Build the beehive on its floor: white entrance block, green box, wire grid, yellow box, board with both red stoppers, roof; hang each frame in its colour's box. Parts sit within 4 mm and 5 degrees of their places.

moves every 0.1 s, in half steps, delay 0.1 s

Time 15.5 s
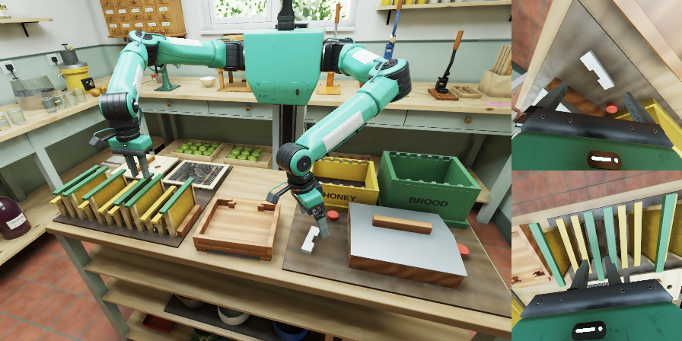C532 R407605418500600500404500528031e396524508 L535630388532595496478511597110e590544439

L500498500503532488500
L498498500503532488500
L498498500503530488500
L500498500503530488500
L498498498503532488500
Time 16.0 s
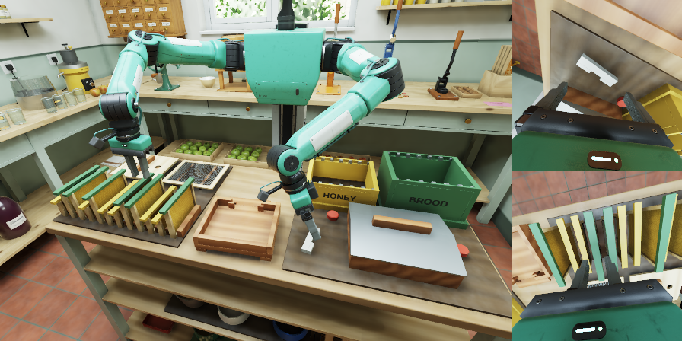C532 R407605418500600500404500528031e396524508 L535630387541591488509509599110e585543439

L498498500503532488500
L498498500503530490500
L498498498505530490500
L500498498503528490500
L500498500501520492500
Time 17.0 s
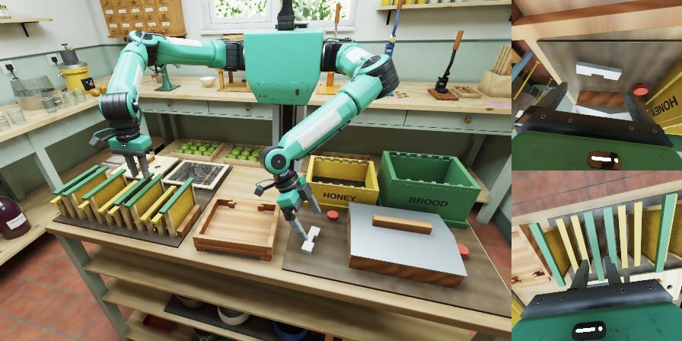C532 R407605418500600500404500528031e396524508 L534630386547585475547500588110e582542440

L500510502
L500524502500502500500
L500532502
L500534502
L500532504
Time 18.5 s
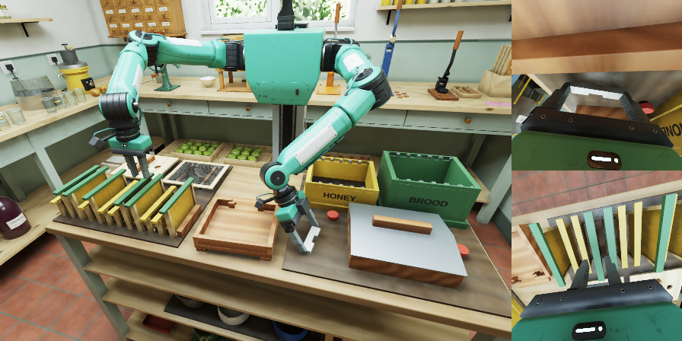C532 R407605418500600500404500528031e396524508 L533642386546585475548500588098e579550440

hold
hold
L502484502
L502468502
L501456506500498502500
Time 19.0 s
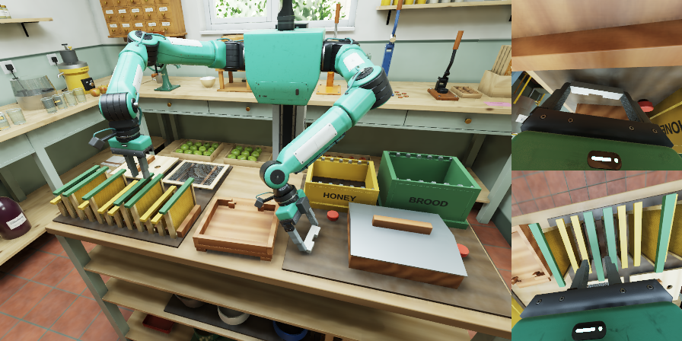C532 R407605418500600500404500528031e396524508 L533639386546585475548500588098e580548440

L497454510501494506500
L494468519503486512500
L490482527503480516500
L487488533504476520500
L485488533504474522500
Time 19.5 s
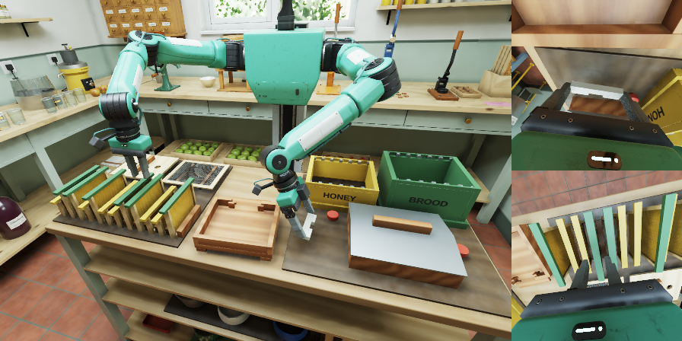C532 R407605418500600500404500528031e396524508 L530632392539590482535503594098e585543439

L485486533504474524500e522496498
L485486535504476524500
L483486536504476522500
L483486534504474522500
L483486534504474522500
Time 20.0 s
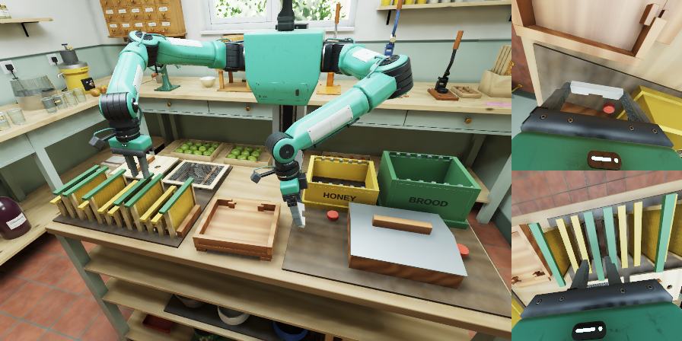C532 R407605418500600500404500528031e396524508 L525628401521597493510505599098e594542439

L485486533504474522500
L483484534504476524500
L483484534504476524500
L483488532504474522500
L483490532502474522500
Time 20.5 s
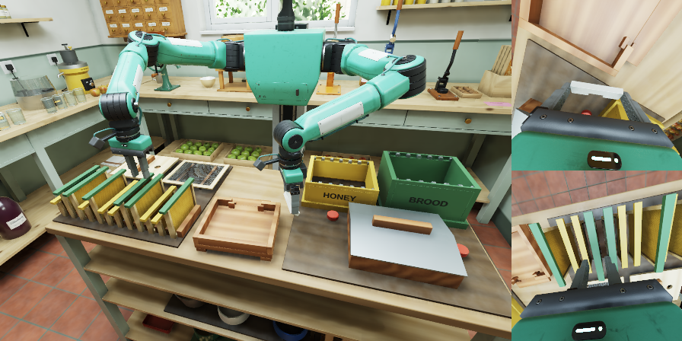C532 R407605418500600500404500528031e396524508 L520625409501600499485501599098e604543440

L483494532498476522500
L482496530494476521500
L482498530494474521500
L484498527494474521500
L484498527492474521500
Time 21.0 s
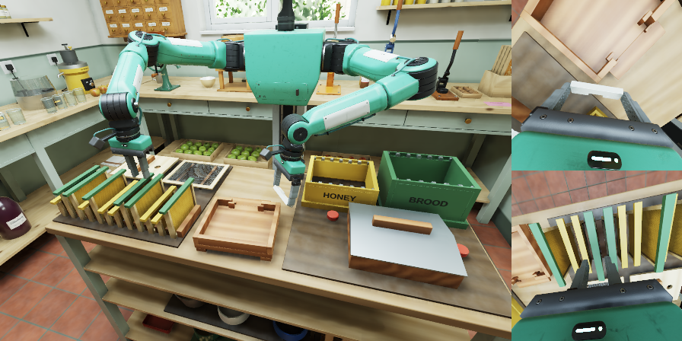C532 R407605418500600500404500528031e396524508 L515624417482598492461500592098e612545442

L484498527490474521500
L484498527490474519500e510506503
L484498527490474519500
L484498527487476517500
L486500527485476517500
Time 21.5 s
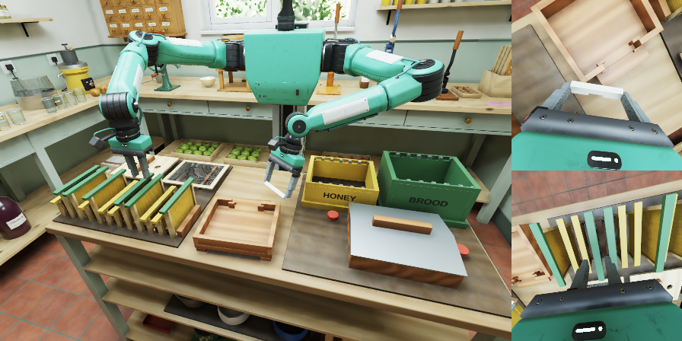C532 R407605418500600500404500528031e396524508 L510624424468592476439500580098e617547443

L486498525485474517500
L486500525485474515500
L486504525483474513500
L486508525483474513500e480542500
L488512525483474513500e472544500
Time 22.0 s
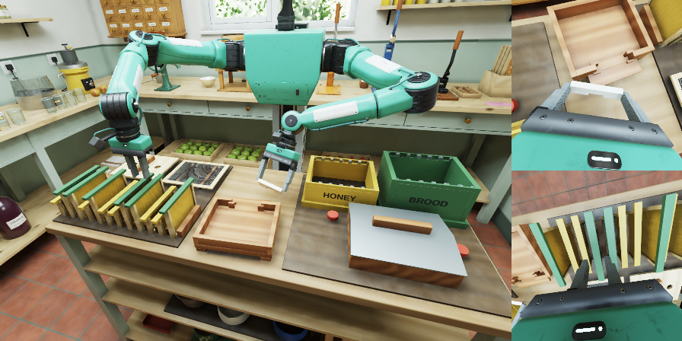C532 R407605418500600500404500528031e396524508 L506625431464581454422500562098e615557444

L490514525481474512500e466548501
L488514525481474512500
L488514527481474512500e454546502
L488516527481474510500e427504490
L488518527479474510500e388442475
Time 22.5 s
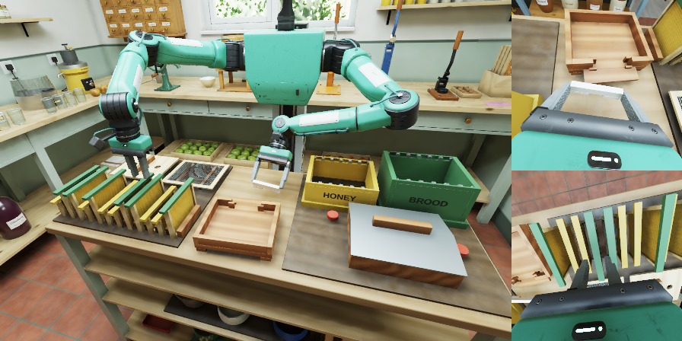C532 R407604418500600500404500528031e396524508 L503630438470567432409500541098e602566443

L492518525479474508500e370432481
L494520521480476506500e385464496
L496526518486482503500e414494505
L499532512490486503500e437510509
L503532508e462510507
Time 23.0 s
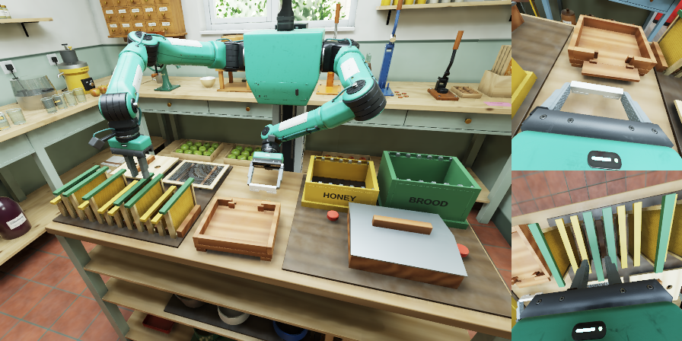C532 R406605418500600500404500528031e396524508 L500637443481554418403500522098e574558442

L502526504e480504504
L502516502500498500500e488504503
L502506502e492504503
hold
hold
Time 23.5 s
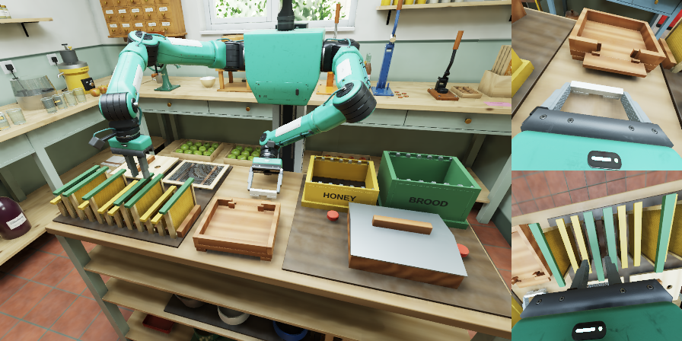C532 R407605418500600500404500528031e396524508 L500641443483553417402500521098e570559443

hold
L502500502
L502504502
L502508502
L502508502
L502508502e496500500
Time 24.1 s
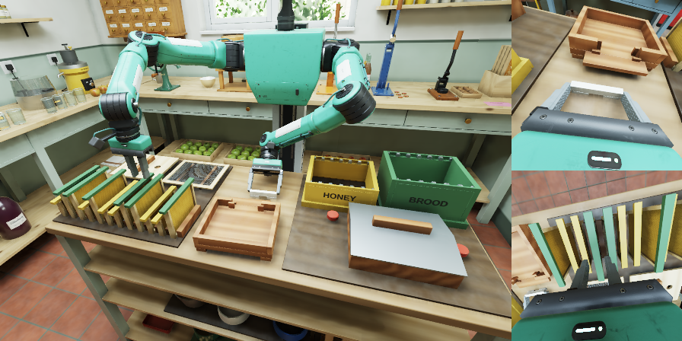C532 R407605418500600500404500528031e396524508 L500643443483553417402500521098e570561443

L502498502e502500500
Le506502499
hold
L502498500
hold
hold
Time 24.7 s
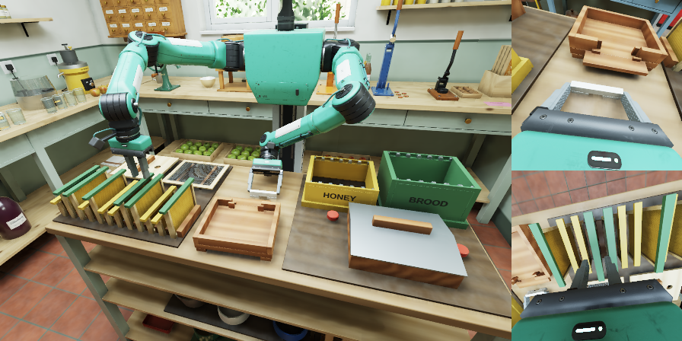C532 R407605418500600500404500528031e396524508 L500643443483553417402500521098e570560443

L502498502500500500512
hold
hold
hold
L502494500
L502478500
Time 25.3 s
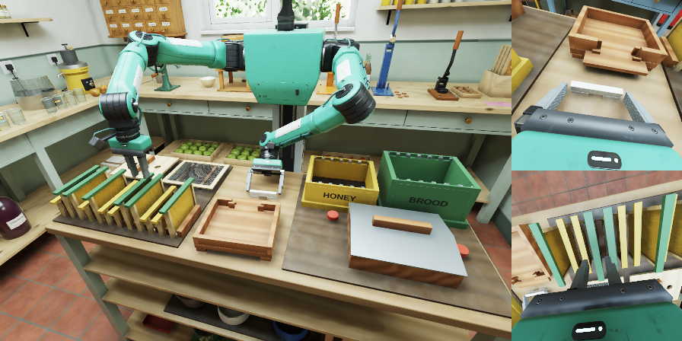C532 R407605418500600500404500528031e396524508 L500642443483553417402500521110e570560443

L502458502
L502432502500502498500e509450491
L502420500502506496460e517432489
L504434500505514492460e527432490
L502458500509520487460e527442492
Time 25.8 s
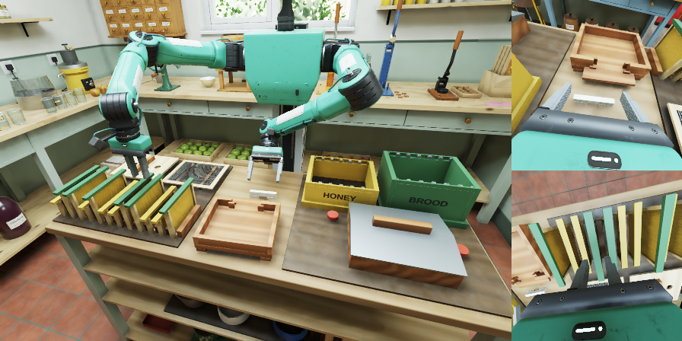C532 R406605418500600500404500528031e396524508 L501626443480556419404503526074e574546440

L502482500511524485460e528452496
L502498500511526483500e522460498
L502506500511528483500
L502506500513528483500
L504506500513526483500
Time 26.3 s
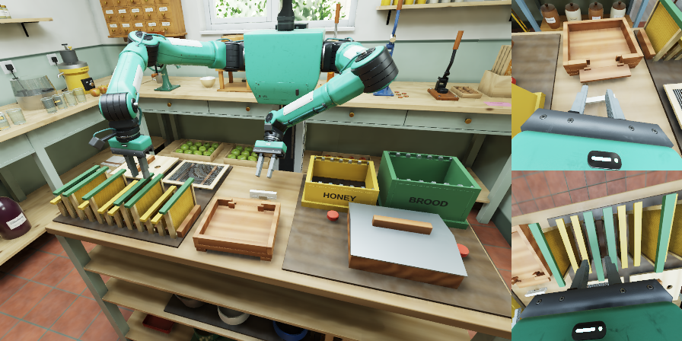C532 R407605418500600500404500528031e396524508 L500625443471568432415514550034e581535440

L504506500512526481500
L504504500512528481500
L504504500513528483500e522476502
L504504500513528483500e530492499
L504504500511528483500e526502500
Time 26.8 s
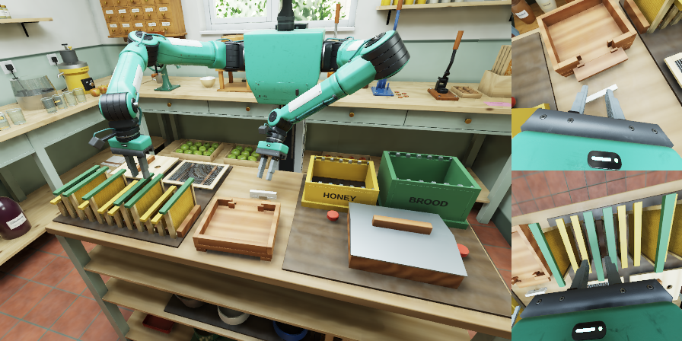C532 R406605418500600500404500528031e396524508 L501627442469580449434520573034e587528440

L504506502510528481500e524502498
L506506501512528481500e518502500
L506506501513528483500e514496501
L506504501513528483500e506492501
L506502499510528481500e498492502
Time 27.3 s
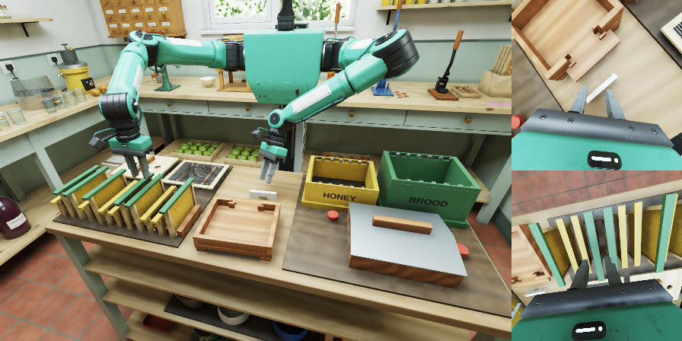C532 R407605418500600500404500528031e396524508 L502629442472590467460521589034e591527440

L506504501510528481500e498498500
L506504501513528483500
L508504499513526483500
L508504501510528481500
L506502501510528481500
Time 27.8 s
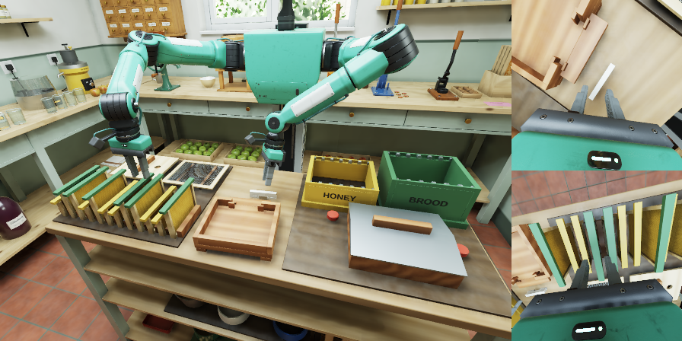C532 R407605418500600500404500528031e396524508 L503630442482597483488515598034e589524441

L508504499512528481500
L508504499513528483500
L508502501513528483500
L508500501511524485500
L506500501507516489500
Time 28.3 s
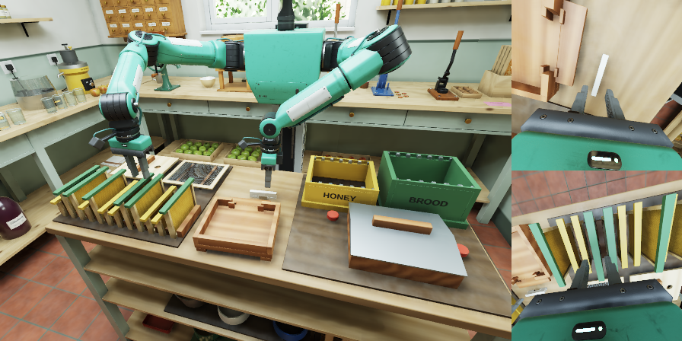C532 R407605418500600500404500528031e396524508 L505631441496600498515503599034e585525441

L504500502503510494500
L504500500
L504500500500502498500
hold
hold
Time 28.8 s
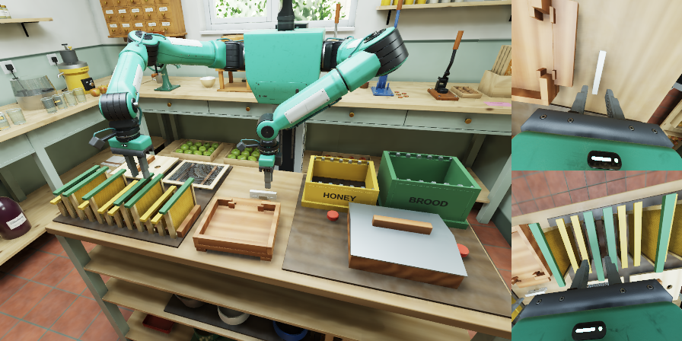C532 R407605418500600500404500528031e396524508 L505632441500600500520500598034e584526441

L500514502
L500530502
L500538500e484526497
L500540500e484528497
L502536502e488524499
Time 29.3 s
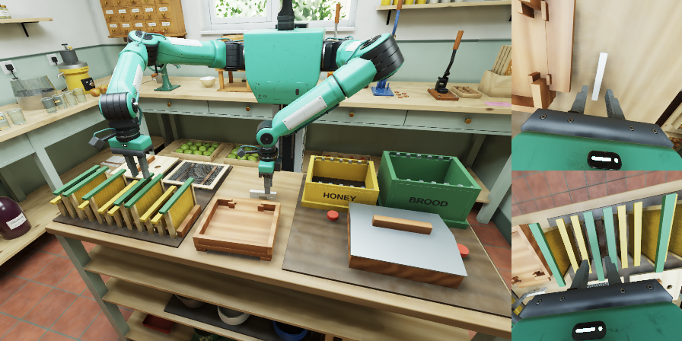C532 R407605418500600500404500528031e396523508 L505640441500600500520500598034e581531440

L502528502e492524499
L502514502e496518498
Le496504500
hold
L500498502500500500466
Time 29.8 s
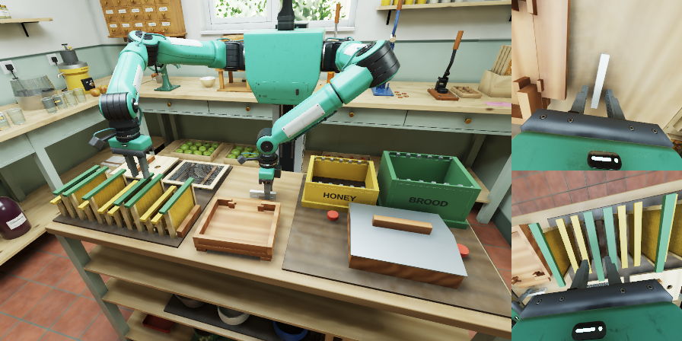C532 R407605418500600500404500528031e396524508 L505644441500600499520500598034e580533440

hold
L502498502
hold
hold
hold
L502484502
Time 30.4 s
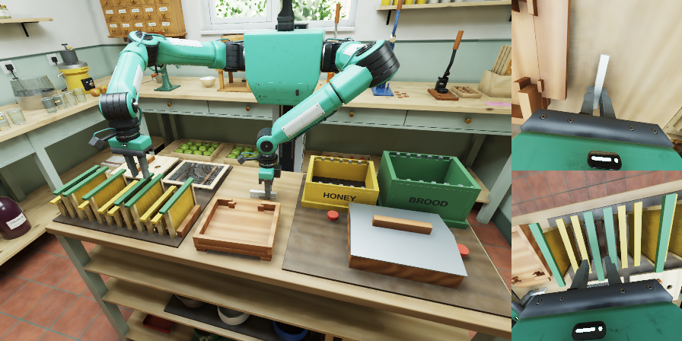C532 R407605418500600500404500528031e396524508 L505644441500600500520500598012e579533440

L502464502
L502438502
L502416500
L495410490
L488418479500500496500
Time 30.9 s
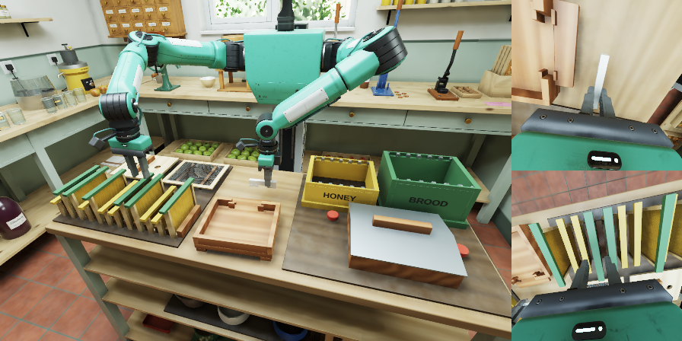C532 R407605418500600500404500528031e396524508 L504626440500600499520501598012e584523441

L474448456499500494500
L460480435497500492500
L454508428497500490500e434530502
L454518430497500492500e426534504
L468516449498500494500e446532505
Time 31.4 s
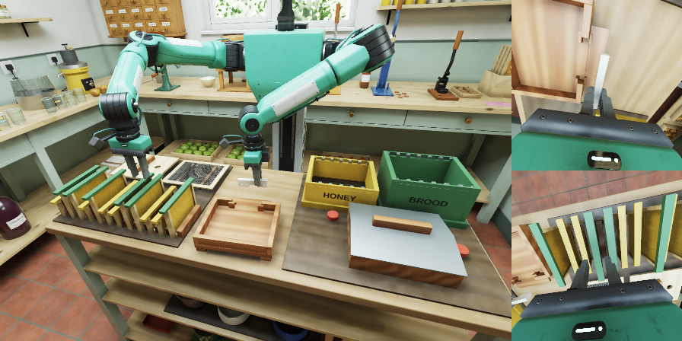C532 R406605418500600500404500528031e396524508 L494622424508600499520499598012e571525442

L483510469
L495504486
L500500496498500500500
hold
hold
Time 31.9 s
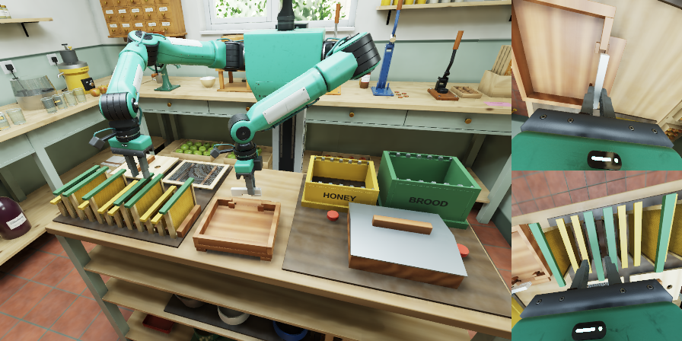C532 R407605418500600500404500528031e396524508 L491623419509600498520501598012e567528443

hold
hold
L504504502
L504510502
L502514502
L502514502
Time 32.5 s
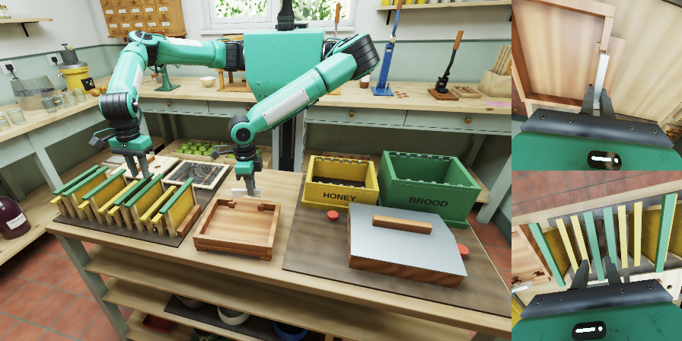C532 R407605418500600500404500528031e396524508 L491625419509600498520500598012e567530443

L502514500
L502512500
L500508502
L498502504
L500502504502500506500
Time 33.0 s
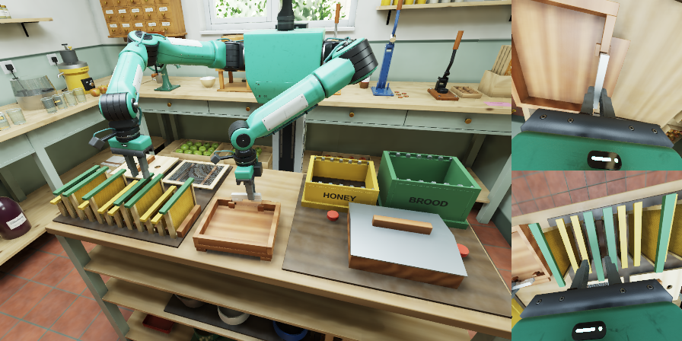C532 R407605418500600500404500528031e396524508 L491629419509600498520501598012e566532443

L504506502503500512500
L504508502503500514500
L504506502501500512500
L502506500501500508500
L502506502
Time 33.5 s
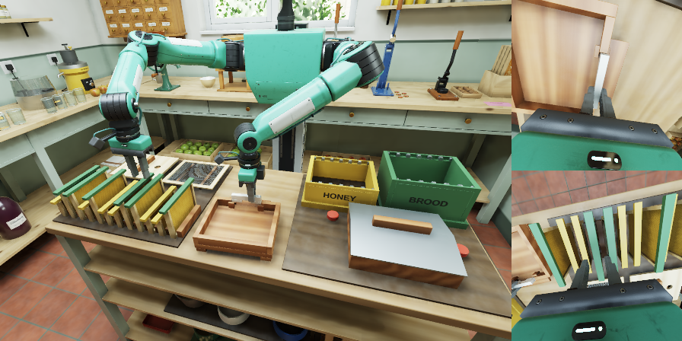C532 R407605418500600500404500528031e396524508 L491631419500600499520501598012e572534441

L502508500
L502510498
L502512500
L504514502
L504512502
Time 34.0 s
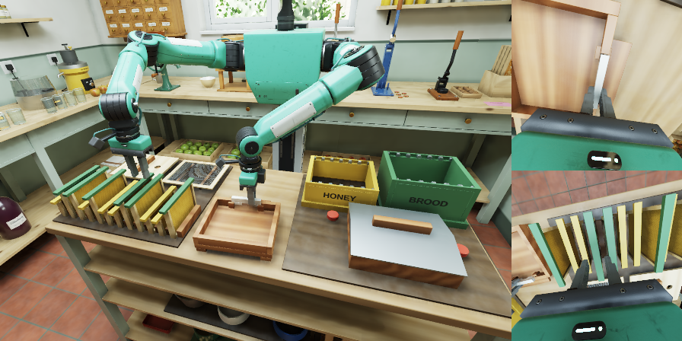C532 R406605418500600500404500528031e396524508 L491634419499600500520500598012e571536441

L502508500
L502504502
L502502502
hold
hold
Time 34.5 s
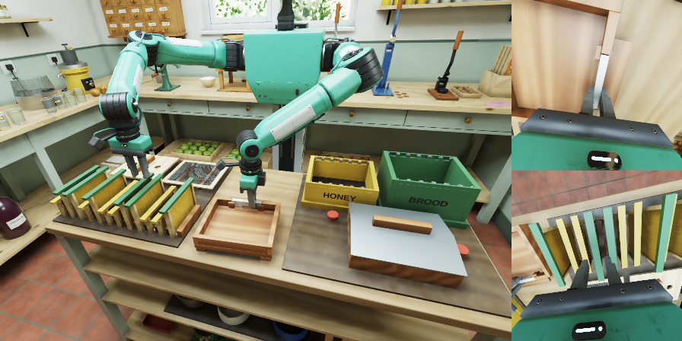C532 R407605418500600500404500528031e396524508 L491636418500600500520500598012e571537441

L502498502
hold
hold
hold
L502498502500500500513
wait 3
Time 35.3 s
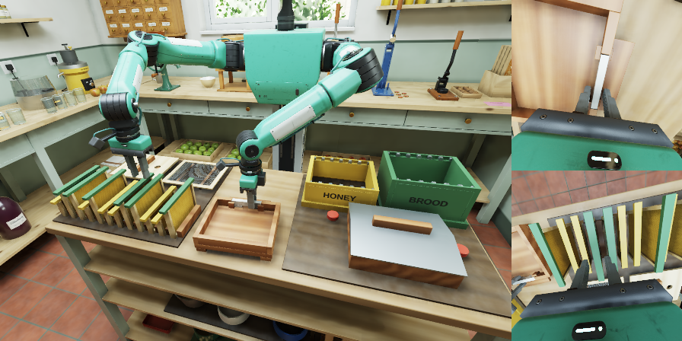C532 R407605418500600500404500528031e396524508 L491636418500600500520500598025e571537441

L502494502
L502480502
L506460501
L516432501500496500500
L534418501500492500506
L562428501500484500500
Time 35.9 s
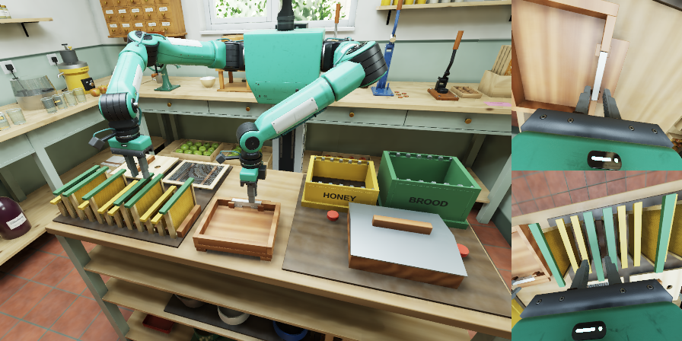C532 R406605418500600500404500528031e396524508 L493625418500600500518500598025e577529441

L586448501500478500500
L600468500500476500500e587462505
L604480501500474500500
L604484501500472500500
L606486501502472500500
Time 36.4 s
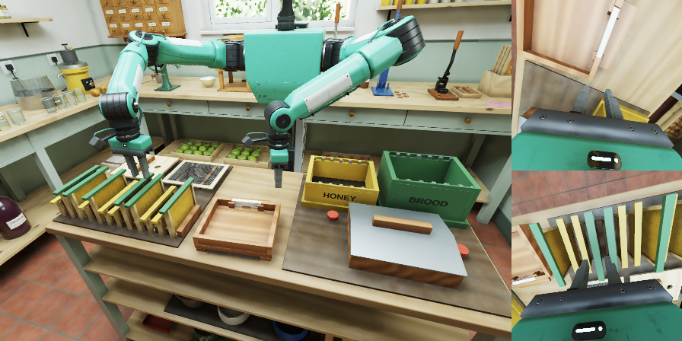C532 R407605418500600500404500528031e396524508 L517614418499600499496501600031e601518443

L604486501502474500500
L604486501500474498500
L604484501500474498500e595512526
L604484501500474500500
L604486501500472500500e591518536
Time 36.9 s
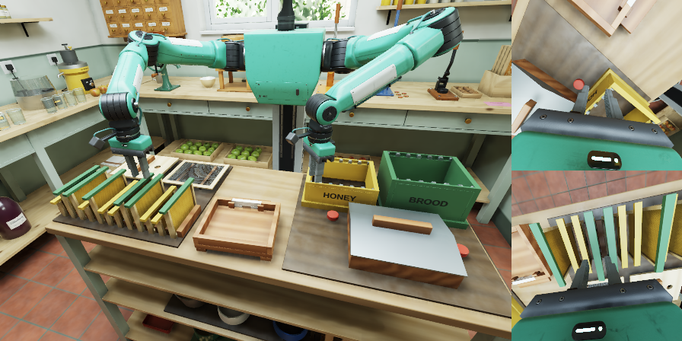C532 R407605418500600500404500528031e396524508 L546610418499600499471501596031e629518451

L604486499500472498500e590526541
L604486501502474498500
L604486501502474500500
L602486501500474500500e581528555
L602488501500472498500e575536556
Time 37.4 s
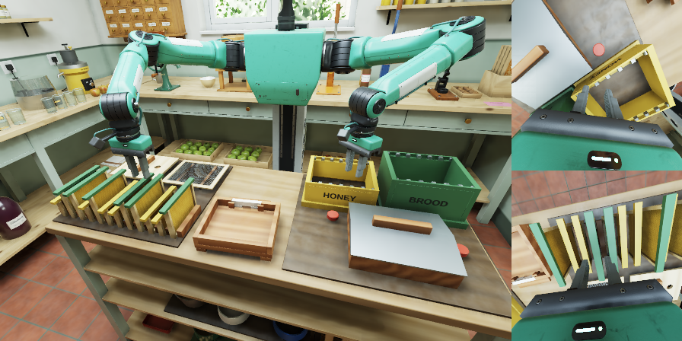C532 R407605418500600500404500528031e396524508 L575607418499600499447500585031e655524465

L602490501500472498500e565528557
L604492501500474498500e557516559
L602492501500474500500
L603494503500472500500
L603496503500472498500
